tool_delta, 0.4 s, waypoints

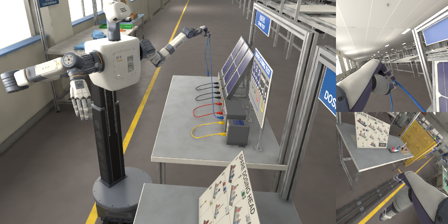R -351 538 1065, 0 100 0, 40 0 -92, 96, tips 15 -12 123, 21 106 124, 4 106 125, -13 107 122, -28 104 102. L 337 458 2292, 72 62 31, -31 68 -66, 0, tips 15 -38 124, 16 -56 125, 6 -43 74, -10 -40 66, -21 -39 59. Base. Camera 863, 0 45 89, 100 0 0

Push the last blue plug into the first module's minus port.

R500500500 L500500500500500500501t499497500i500500500m500500500r500500500l500500499 B500500500
